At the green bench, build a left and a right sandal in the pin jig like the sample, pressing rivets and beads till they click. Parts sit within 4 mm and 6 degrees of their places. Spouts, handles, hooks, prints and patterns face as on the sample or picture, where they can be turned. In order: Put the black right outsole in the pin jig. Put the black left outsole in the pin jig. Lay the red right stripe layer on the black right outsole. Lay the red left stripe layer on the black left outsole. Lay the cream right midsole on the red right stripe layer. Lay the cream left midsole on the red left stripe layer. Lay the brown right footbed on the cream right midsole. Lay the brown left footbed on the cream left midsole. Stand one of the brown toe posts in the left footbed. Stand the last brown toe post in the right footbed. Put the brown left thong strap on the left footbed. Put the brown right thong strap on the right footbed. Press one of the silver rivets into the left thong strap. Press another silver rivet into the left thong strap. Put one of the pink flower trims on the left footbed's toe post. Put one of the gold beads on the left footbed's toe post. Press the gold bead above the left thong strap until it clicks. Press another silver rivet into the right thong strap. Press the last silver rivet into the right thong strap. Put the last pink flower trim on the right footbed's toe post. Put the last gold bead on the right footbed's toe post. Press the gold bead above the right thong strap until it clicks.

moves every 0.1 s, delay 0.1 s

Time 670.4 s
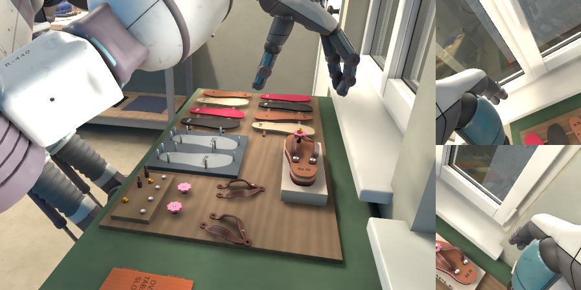C528 R538544402500600500600500496119t521486652i530630654m506630655e441537324 L560533547499600501400499504119t522514652i530370654m506370654e475532631

hold
B497502498
B488507494
B476514489
B465520484
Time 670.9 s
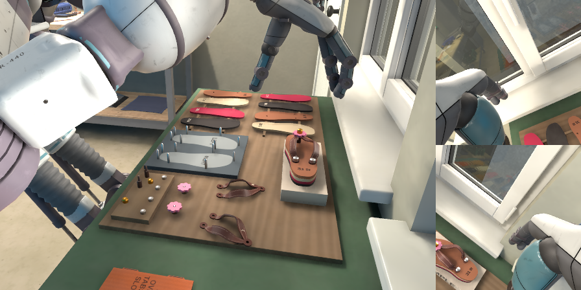C528 R533545401500600500600500494119t521486652i530630654m506630655e434537326 L558533546499600501400499506119t522514652i530370654m506370654e473532633

B456526479
B449531476
B445533474
B444534473
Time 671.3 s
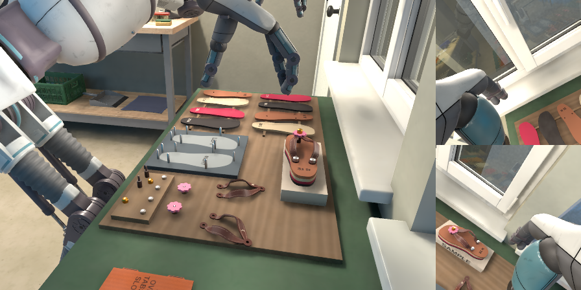C528 R506544405500600500599500487119t521486652i530630654m506630655e404537337 L541533548499600501401499512119t522514652i530370654m506370654e463532639

B446533474
B450530476
B457525479
B467519484
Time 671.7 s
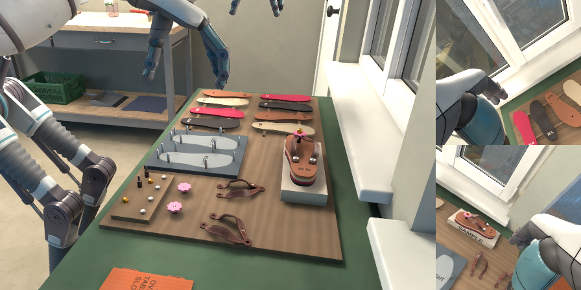C528 R482544411501600500598499481119t521486652i530630654m506630655e379537347 L525532551500600501402500519119t522514652i530370654m506370654e455532646

B478513489
B489506495
hold
hold
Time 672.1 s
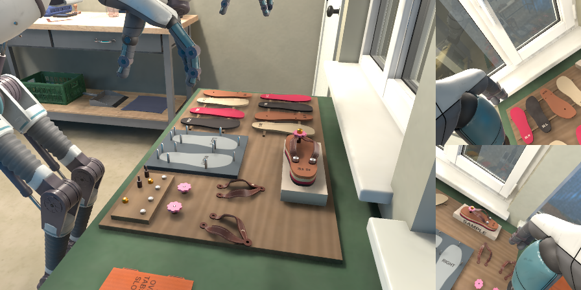C528 R472544413501600500598499478119t521486652i530630654m506630655e363537353 L519532553500600500402500521119t522514652i530370654m506370654e450532650

hold
hold
hold
hold
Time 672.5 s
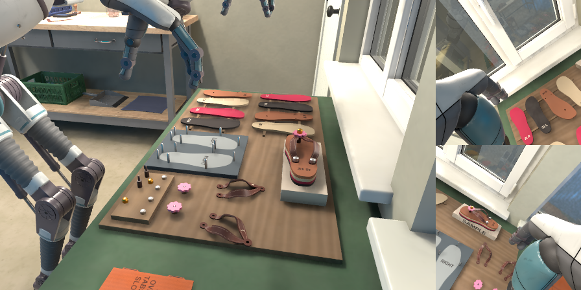C528 R473544413500600500598500478119t521486652i530630654m506630655e364537353 L520533552499600501402499521119t522514652i530370654m506370654e451532649

hold
hold
Le500496501
Le498486507
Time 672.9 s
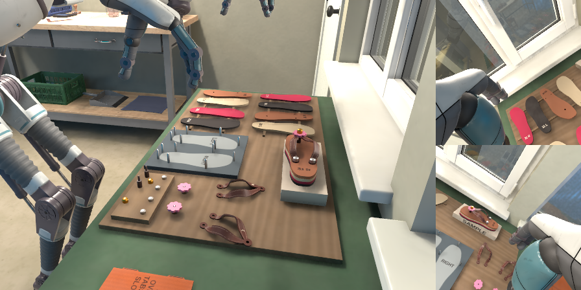C528 R473544413500600500598500478119t521486652i530630654m506630655e364537353 L520533552499600501402499521119t522514652i530370654m506370654e450532650

Le497478511
Le496475512
Le496475511
Le495475511
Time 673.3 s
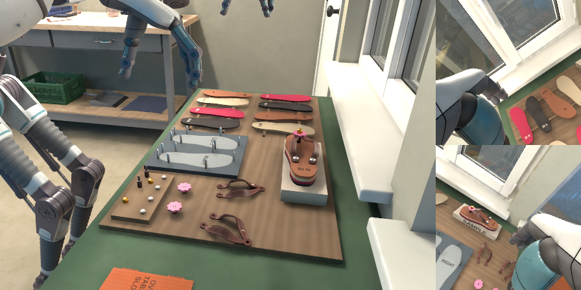C528 R473544413500600500598500478119t521486652i530630654m506630655e364537353 L520533552500600501402499521119t522514652i530370654m506370654e449525653

Le495477510
L500499500e496478508
Le497479506
Le496479507
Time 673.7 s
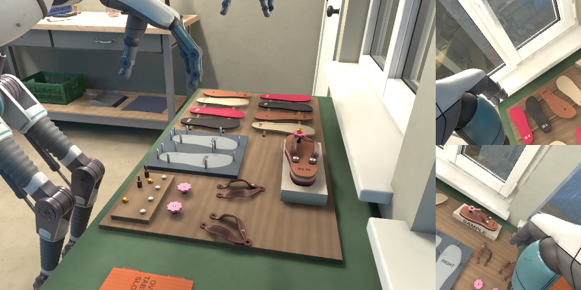C528 R473544413500600500598500478119t521486652i530630654m506630655e364537353 L520533552499600501402499521119t522514652i530370654m506370654e447513657

L500500500e496479506
Le496479505
Le496483505
hold
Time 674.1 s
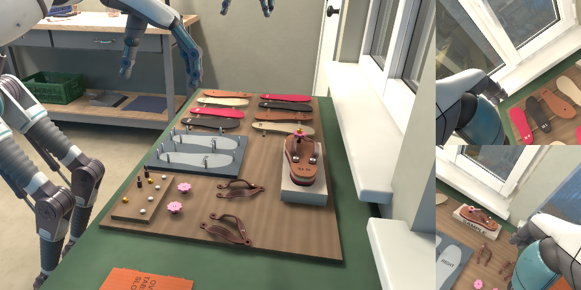C528 R473544413500600500598500478119t521486652i530630654m506630655e364537353 L520533552500600501402499521119t522514652i530370654m506370654e446506659

hold
hold
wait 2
Li499500500m500504500
Li497500500m500529496
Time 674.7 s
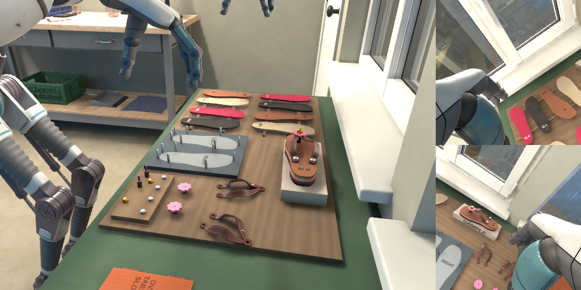C528 R473544413500600500598500478119t521486652i530630654m506630655e364537353 L520533552500600501402499521119t522514652i530370654m506371654e446504660

Li494500499m501562475
Li493500499m502563452
Lm502540449
Lm502515469
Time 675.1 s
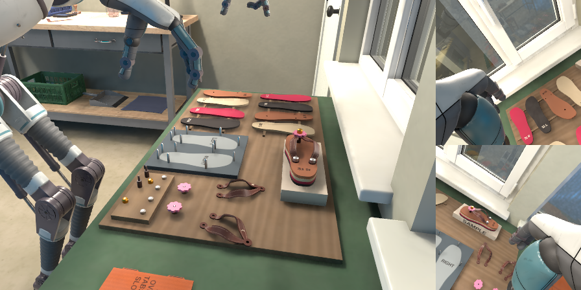C528 R473544413500600500598500478119t521486652i530630654m506630655e364537353 L520533552500600501402499521089t522514652i523371653m507438618e446504660

hold
Lm500502493
hold
Re497491497 Lm500500496
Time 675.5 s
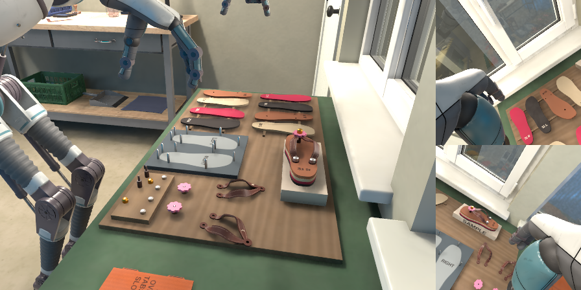C528 R473544413500600500598500478119t521486652i530630654m506630655e364537353 L520533552500600501402499521086t522514652i522371653m508446594e446504660

Re494481494
Re492475492
Re493476493
Re492477493
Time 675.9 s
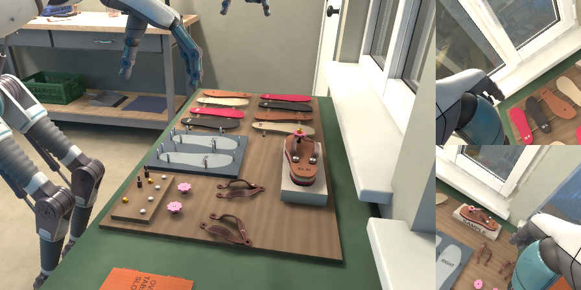C528 R473544413500600500598500479119t521486652i530630654m506630655e362531351 L520533552500600501402499521086t522514652i522371653m508445593e446504660

Re493477494
Re494478495
Re495480496
Re494482496
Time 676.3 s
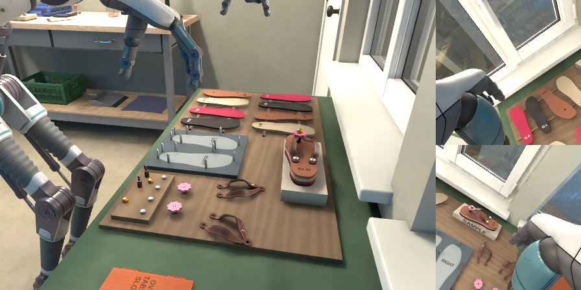C528 R473544413500600500598500478119t521486652i530630654m506630655e360522349 L520533552499600501402499521086t522514652i522371653m508445593e446504660

Re497483498
Re495484497
Re496485498
Re498487499
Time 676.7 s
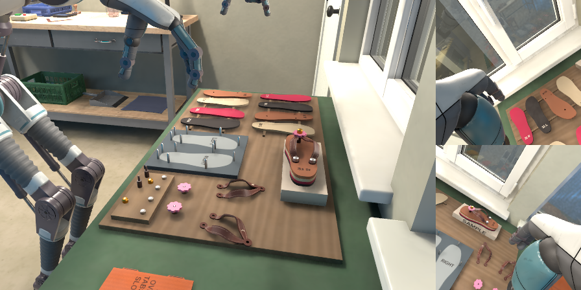C528 R473544413500600500598500478119t521486652i530630654m506630655e358513347 L520533552499600501402499521086t522514652i522371653m508445593e446504660

hold
hold
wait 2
Ri498500500m500488500
Ri495500500m500458491
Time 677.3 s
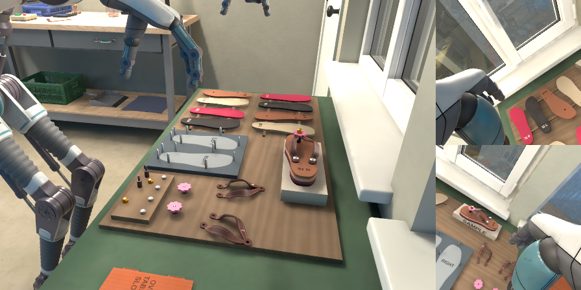C528 R473544413500600500598500478119t521486652i530630654m506630655e358511347 L520533552500600501402499521086t522514652i522371653m508445593e446504660

Ri493500499m501433464
Ri494500499m503442446
Rm501470455
Rm500494477
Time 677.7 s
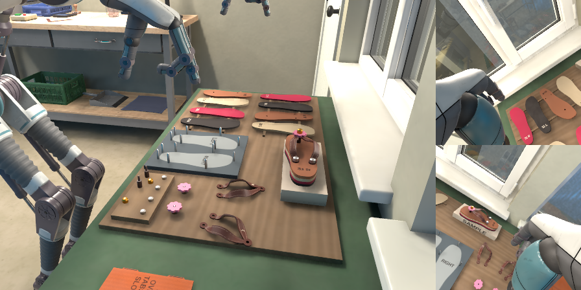C528 R473544413500600500598500478089t521486652i524629653m507563620e358511347 L520533552500600501402499521086t522514652i522371653m508445593e446504660

Rm501498490
Rm501499494
hold
hold
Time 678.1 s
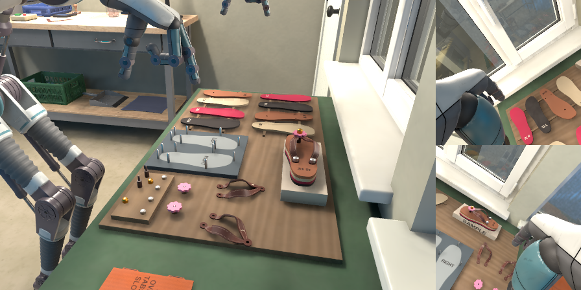C528 R473544413500600500598500478085t521486652i522629653m508555594e358511347 L520533552500600501402499521086t522514652i522371653m508445593e446504660

hold
R499501500t500501500i500495501 L497505495500504500500t500499500i500505501
R498503499500499500500t500504501i500489502 L495512490500509500500t500496501i500511502
R497504499500498500500t500507502i500487502 L491521482500515500500t500493502i500513502
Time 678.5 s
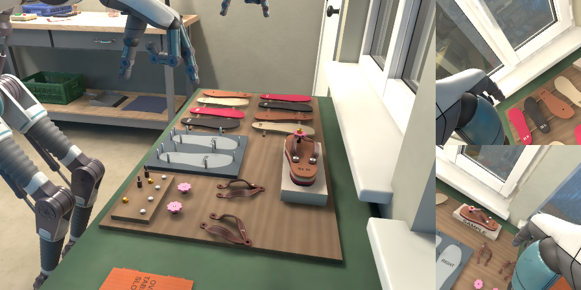C528 R472545413500600500598500479082t522487652i522626653m509555593e358511347 L519534551500600501403499525083t522513652i522374653m508445593e446504660

R497505498500497500500t500509501i500487501 L488527476500520500500t500491501i500513501
R496506498500497500500t500511500i500489500 L485533471499524500500t500489500i500511500
R495507498500497500500t500511500i500489500 L484537468499527500500t500489500i500510500e503513496
R494508498500497500500t500510500i500490500 L483540466499529500500t500490500i500504500e506513493
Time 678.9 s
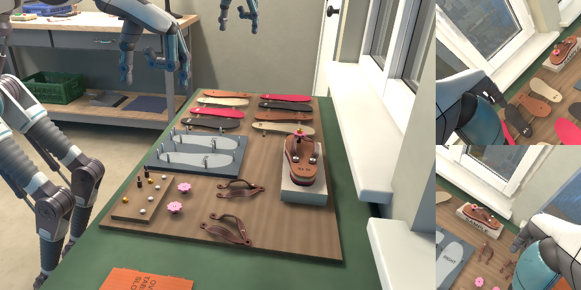C528 R471547412500600500598500482062t522499653i522609655m509555593e355511347 L514546540500600501415499552063t522501653i522390655m508445593e446509659

R494509498500496500500t500510500i500489500 L483539466499529500500t500490500i500503500
R493511497500495500500t500510500i500489500 L482540466499529500500t500496500
R492511497500495500500t500510500i500489500 L483539465499529500500t500497500
R491513496501494500500t500510500i501489500 L483540465499529501500i500503500
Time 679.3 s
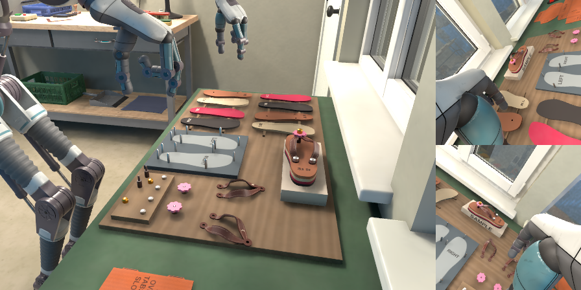C528 R468551411500600499599499489041t522513653i522594655m509555593e348510346 L506564524500600501448499586051t522492653i522395655m508445593e452517653

R491514497501494500500t500510500i501489500 L483540466499529501500t500494500i500508500m500500498
R490514496500494500500t499510500i500495500 L483539466500528500500t499499500i499500500m500501500e517519475
R490514496500494500500t500510500i500495500 L483539466500528500500t499500500m500500501e518520471
R490514495501493500500t500511500i500496500 L484539467499527500500t500501500m500500501e518521468
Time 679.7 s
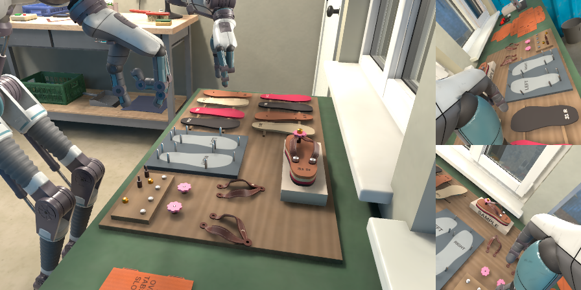C528 R464556409500600499600500497026t521523654i523585655m509555593e343508346 L500578512500600501482499598046t521489654i521398655m509446592e457524645

R490515496501493500500t500507500i500499500 L484539470499525500500i500498500e515523469
R490515496500494500500t500506498i501492498m500500499 L488535476500520500500e512520472
R490514497500494500500t500501500i500499500m499500500 L491530482500515500500e508517478
R490514496500493500500t500503500 L495524490500509500500
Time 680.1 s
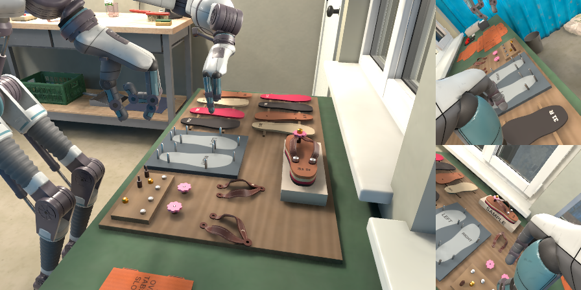C528 R460563408500600500600500507013t522533653i523579654m509555592e336506346 L495594500500600500515500599049t522489654i521395655m508446593e464533632

R489514497501493500500t500506499i500496499m500500499 L497518496500505500500
R489514496501494500500t500501500i500501500m500500501 L499510499
R490514496500494500500t500500501
R490514496500494500500t500499501m500500501
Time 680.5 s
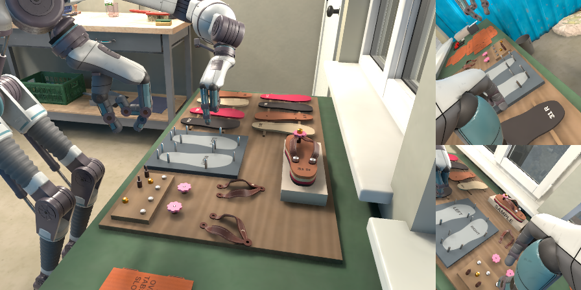C528 R456568406500600500599500516010t522536653i523579654m508555593e330503347 L493600498500600500522500598049t522489654i521395655m508446593e465537628

R491514497500494500500
R492512497500494500500
R492512497500494501500
R493510497501495501500
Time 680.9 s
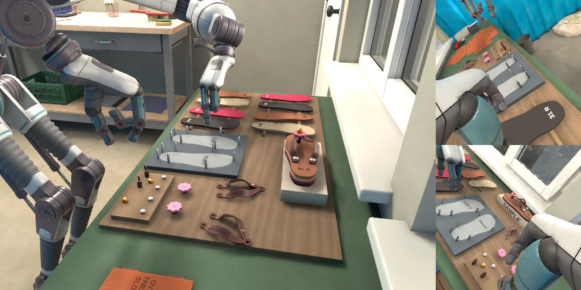C528 R452574405500600500597500525011t522535653i523581655m508555593e327501347 L493600498500600500522500598049t522489654i521395655m508446593e465537628

R494509498501496500500
R494508498500497500500
R495507498500497500500
R496506498500497500500
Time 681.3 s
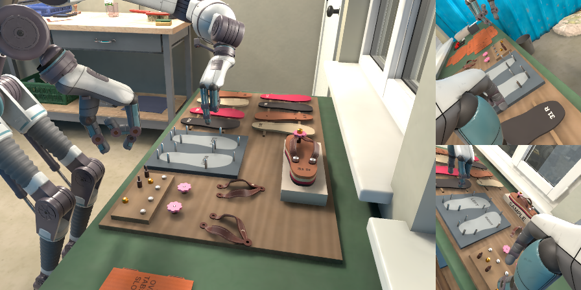C528 R449578403500600500595500531011t522535653i523581655m508555593e324500348 L493600498500600500522500598049t522489654i521395655m508446593e465537628

R497505499500498500500
R497504499500499500500
R498502499500499500500
R499501499
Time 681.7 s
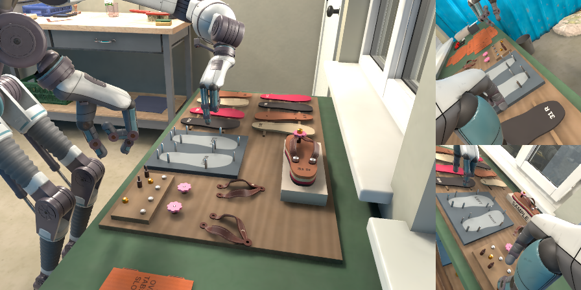C528 R448580403500600500594500533011t522535653i523581655m508555593e323499348 L493600498500600500522500598049t522489654i521395655m508446593e465537628

hold
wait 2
L500501500
L499503500
L499505501
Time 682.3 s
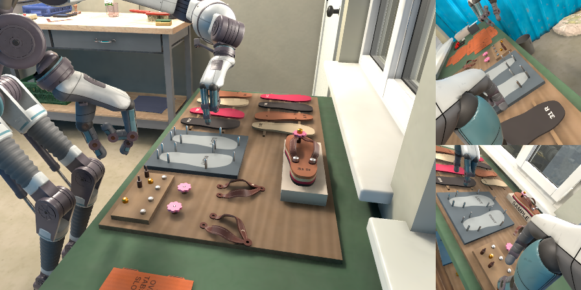C528 R448580403500600500594500534011t522535653i523581655m508555593e323499348 L493600498500600500522500598049t522489654i521395655m508446593e465537628

L499505501
L499505501
L499506501
L499506501
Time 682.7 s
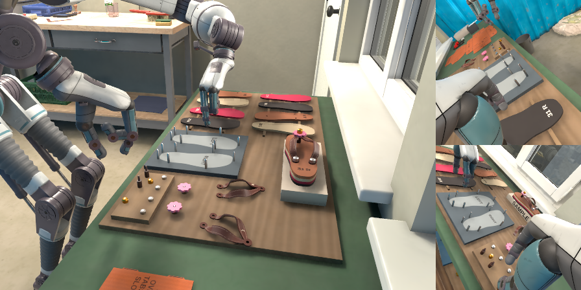C528 R448580403500600500594500534011t522535653i523581655m508555593e323499348 L493602498500600500522500598049t522489654i521395655m508446593e465538629

L500506501
L500505500
L500505500
L500505500
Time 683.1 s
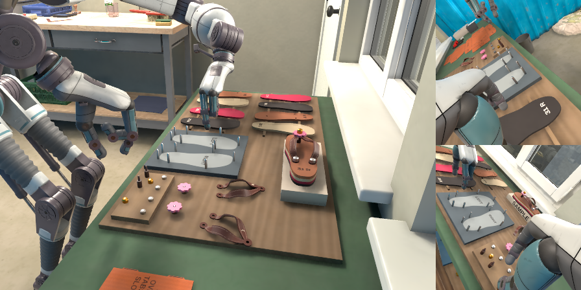C528 R448580403500600500594500534011t522535653i523581655m508555593e323499348 L493605498500600500522500598049t522489654i521395655m508446593e464539629

L500506500
L500506500
L500505500
L500505500
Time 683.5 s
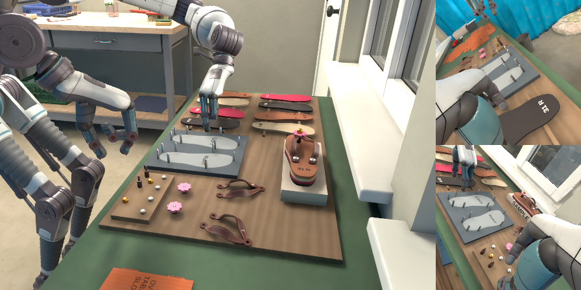C528 R448580403500600500594500534011t522535653i523581655m508555593e323499348 L493607498500600500522500598049t522489654i521395655m508446593e464540628

L500500500
hold
hold
hold
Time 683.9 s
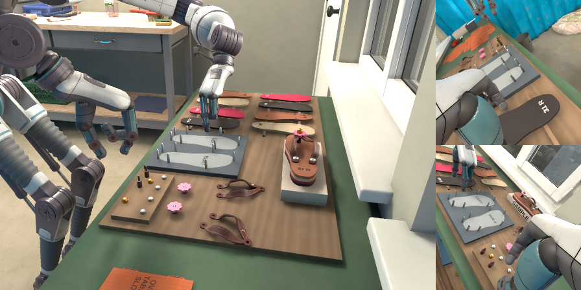C528 R448580403500600500594500534011t522535653i523581655m508555593e323499348 L493607498500600500522500598049t522490653i521395655m508446593e464540628

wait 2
L501501501
L501501501499501499500t500499500i500501500
Lt499495500i500505500
Lt499492500i500508500
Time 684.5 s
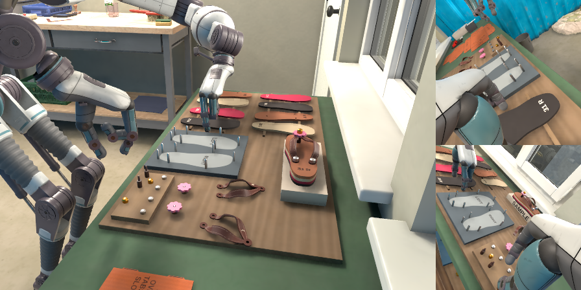C528 R448580403500600500594500534011t522535653i523581655m508555593e323499348 L493607499500600500522500597048t522489654i521395655m508446593e464540628

Lt499500500i501500500
Lt500496500i501502500m500500498
Lt499496500i500503500m500500496
Li500504500
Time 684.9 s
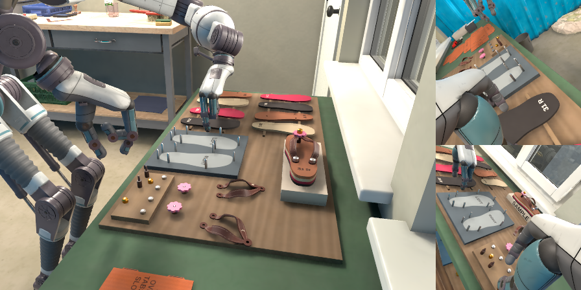C528 R448580403500600500594500534011t522535653i523581655m508555593e323499348 L493607499501600500522500597043t522486654i522400655m508446592e463540629

Lm500500496
Lt500495500i500502500m500500496
hold
Li500502500
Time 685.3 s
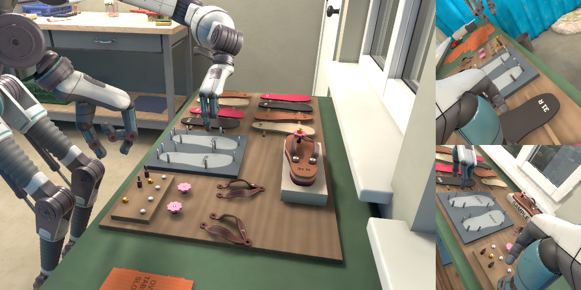C528 R448580403500600500594500534011t522535653i523581655m508555593e323499348 L493607499501600500522500597040t522485654i522403655m509446587e463540629

Lt500495499
hold
Li500503500
Lt500496500
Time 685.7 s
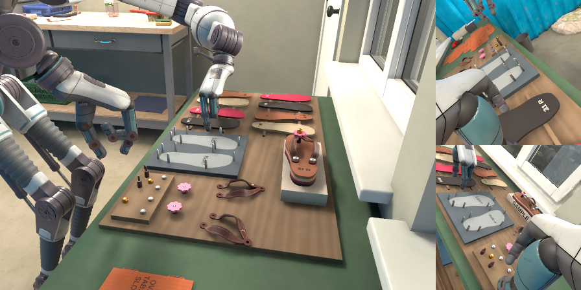C528 R448580403500600500594500534011t522535653i523581655m508555593e323499348 L493607499501600500523500597038t522483653i522403655m509446586e463540629

hold
Lt500495500
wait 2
L500496500
L499489499
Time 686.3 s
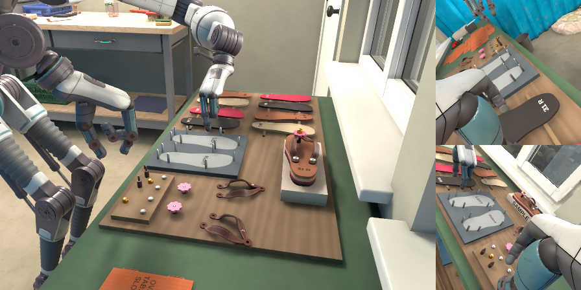C528 R448580403500600500594500534011t522535653i523581655m508555593e323499348 L493607499501600500523500597038t521483653i521403655m509446586e463540629

L499478497
L498472492
L497471479500499500500
L495476464e518492472
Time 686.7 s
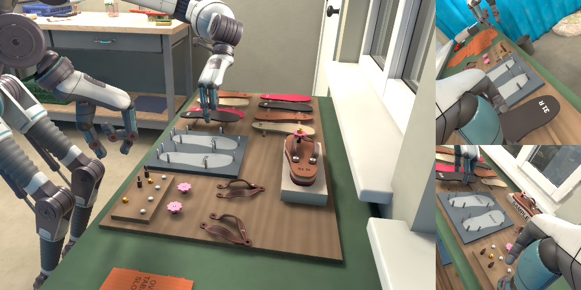C528 R448580403500600500594500534011t522535653i523581655m508555593e323499348 L493598497501600499522500598038t521482653i521403655m509446586e465538629

L494484453e520495462
L493492447500499500500e519501455
L492498445e517504452
L491500445500499500500e515505451
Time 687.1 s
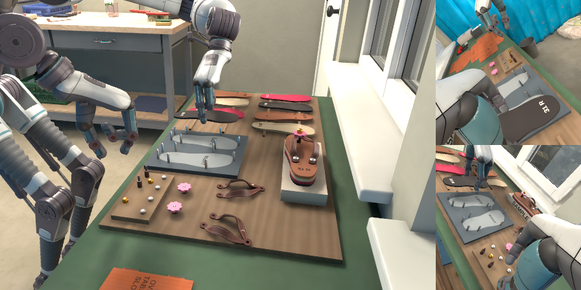C528 R448580403500600500594500534011t522535653i523581655m508555593e323499348 L490592474500600500521500598038t521482653i521403655m509446586e474537609

L492500445500498500500e513504450
L492500446e510504451
L493500450e508503455
L494500457499499499500e505502461
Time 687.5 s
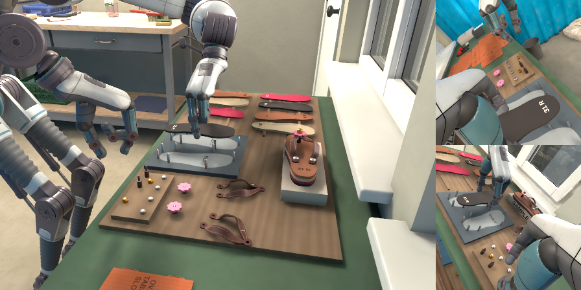C528 R448580403500600500594500534011t522535653i523581655m508555593e323499348 L487592452500600501519499598038t521482653i521403655m509446586e479538588

L495501469e503501471
L497499480
L499500491
L500500497
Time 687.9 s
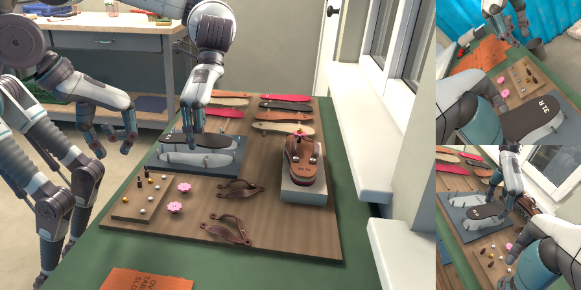C528 R448580403500600500594500534011t522535653i523581655m508555593e323499348 L486592442500600500518500598038t521482653i521403655m509446586e481538580

hold
hold
L500504500
L500509500
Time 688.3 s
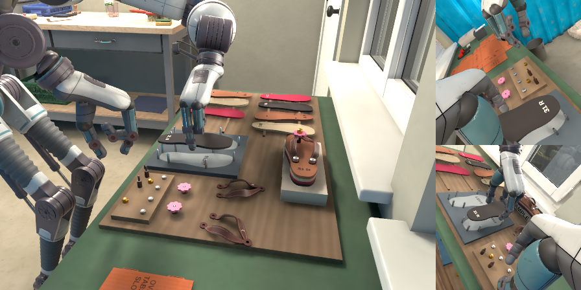C528 R448580403500600500594500534011t522535653i523581655m508555593e323499348 L486592442501600500518500598038t521482653i521403655m509446586e480538579

L500512500
L500511500
L500511500
L500512500
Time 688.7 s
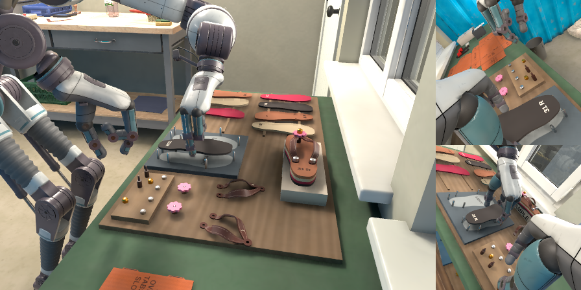C528 R448580403500600500594500534011t522535653i523581655m508555593e323499348 L486597442501600500518500598038t521482653i521403655m509446586e479541579

L500512500
L500512500
L500511500
L500510500
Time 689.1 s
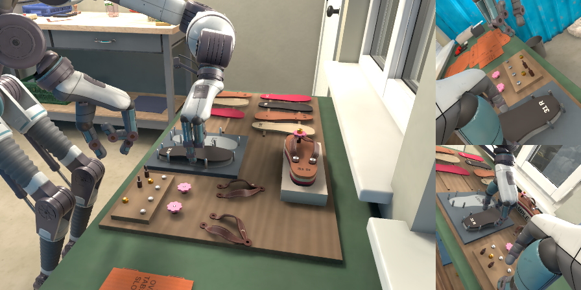C528 R448580403500600500594500534011t522535653i523581655m508555593e323499348 L486602442501600500518500598038t521482653i521403655m509446586e478544579

hold
L500502500
hold
hold
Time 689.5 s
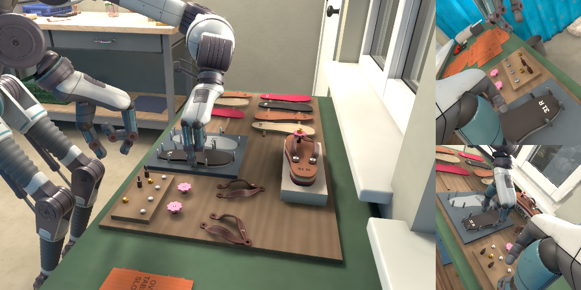C528 R448580403500600500594500534011t522535653i523581655m508555593e323499348 L486604442501600500518500598038t521482653i521403655m509446586e478545579

Lt500498500i500502500
Lt501500500i500501500
Lt500501500i500499500
Lt500501500i500499500
Lt500501500i500499500
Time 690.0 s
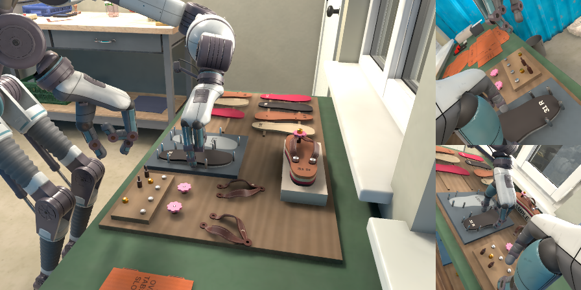C528 R448580403500600500594500534011t522535653i523581655m508555593e323499348 L486604442501600500518500598039t522483653i521402655m509446586e478545579

Lt500502500i500498500
Lt500505500i500495500m500500503
Lt500504500i500495500m500500505
Lm500500505
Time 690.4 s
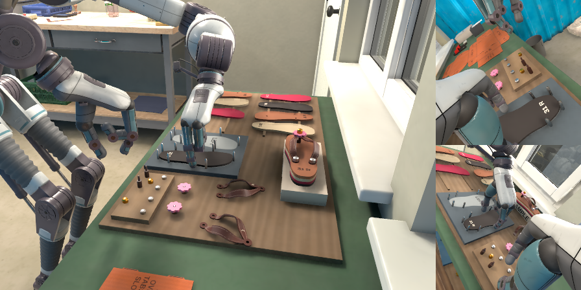C528 R448580403500600500594500534011t522535653i523581655m508555593e323499348 L486604442501600500518500598044t521486653i521398655m509446587e478545579

Lm500500504
hold
hold
L501492501
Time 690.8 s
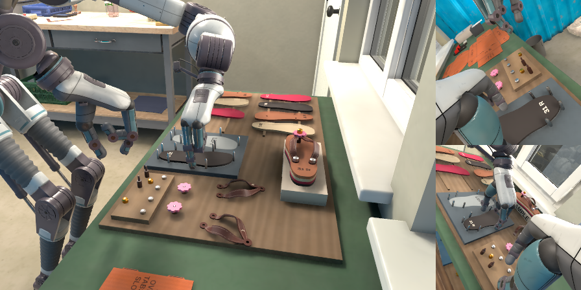C528 R448580403500600500594500534011t522535653i523581655m508555593e323499348 L486604442501600500518500598046t522488653i521396655m509446592e478545579

L503484503e504489503
L509478512e505484511
L517478523t500499500
L526484535t500497500i500501500
